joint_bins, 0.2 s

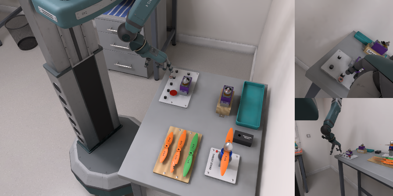R joints -40 77 137 -70 18, 262 202 54, -12 14 -98, 90 43 -5, 71, tips 15 -12 123, 15 105 124, 7 44 74. Torso joints 905. Base. Camera 869 -433 844, -49 45 -75, 72 69 -6

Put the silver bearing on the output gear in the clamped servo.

127 133 125 126 132 190 128 128 128 128 128 128 128 128 128 128 128 128 128
